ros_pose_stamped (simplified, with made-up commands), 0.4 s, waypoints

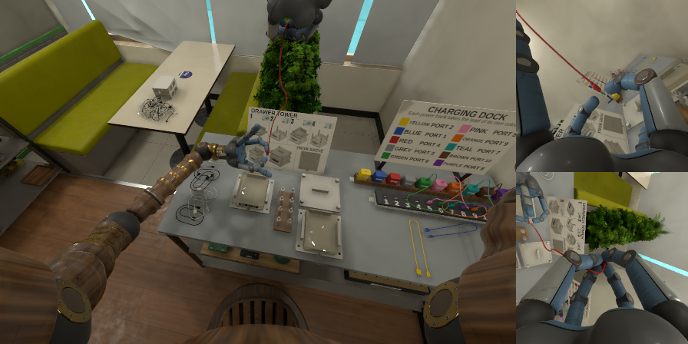R 682 -72 689, 68 0 -73, 52 -71 48, 7, tips 0 -11 177, 15 -4 180, -2 15 178, -13 -1 178. L 631 -41 279, -23 -96 19, -97 22 -5, 23, tips 0 21 163, 145 0 159, 0 -22 163, -146 0 158. Base. Head 0 54. Camera 113 0 885, 58 0 -81, 0 -100 0
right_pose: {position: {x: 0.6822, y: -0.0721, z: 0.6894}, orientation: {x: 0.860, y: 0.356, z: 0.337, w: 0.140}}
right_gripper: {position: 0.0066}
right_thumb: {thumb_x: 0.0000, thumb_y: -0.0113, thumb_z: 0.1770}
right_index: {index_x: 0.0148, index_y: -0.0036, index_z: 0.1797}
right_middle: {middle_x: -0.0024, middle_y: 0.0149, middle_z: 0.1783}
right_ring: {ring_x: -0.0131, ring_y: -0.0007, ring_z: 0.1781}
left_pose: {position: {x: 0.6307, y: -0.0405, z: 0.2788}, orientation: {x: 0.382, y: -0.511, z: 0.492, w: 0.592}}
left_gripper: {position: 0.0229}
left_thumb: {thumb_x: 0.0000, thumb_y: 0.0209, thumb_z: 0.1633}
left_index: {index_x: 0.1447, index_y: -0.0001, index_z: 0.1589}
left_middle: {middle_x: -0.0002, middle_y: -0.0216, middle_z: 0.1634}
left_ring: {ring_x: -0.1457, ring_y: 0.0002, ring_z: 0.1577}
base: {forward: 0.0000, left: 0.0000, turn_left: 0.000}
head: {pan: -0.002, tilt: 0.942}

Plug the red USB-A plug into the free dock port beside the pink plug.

right_pose: {position: {x: 0.6803, y: -0.0715, z: 0.6910}, orientation: {x: 0.860, y: 0.356, z: 0.338, w: 0.140}}
right_gripper: {position: 0.0000}
right_thumb: {thumb_x: 0.0000, thumb_y: -0.0109, thumb_z: 0.1767}
right_index: {index_x: 0.0058, index_y: 0.0002, index_z: 0.1750}
right_middle: {middle_x: -0.0004, middle_y: 0.0090, middle_z: 0.1754}
right_ring: {ring_x: -0.0079, ring_y: -0.0004, ring_z: 0.1757}
left_pose: {position: {x: 0.6274, y: -0.0457, z: 0.2803}, orientation: {x: 0.384, y: -0.509, z: 0.494, w: 0.591}}
left_gripper: {position: 0.0069}
left_thumb: {thumb_x: 0.0000, thumb_y: 0.0127, thumb_z: 0.1629}
left_index: {index_x: 0.1464, index_y: -0.0002, index_z: 0.1571}
left_middle: {middle_x: -0.0002, middle_y: -0.0127, middle_z: 0.1630}
left_ring: {ring_x: -0.1455, ring_y: 0.0002, ring_z: 0.1579}
base: {forward: -0.0001, left: -0.0001, turn_left: 0.000}
head: {pan: -0.001, tilt: 0.943}
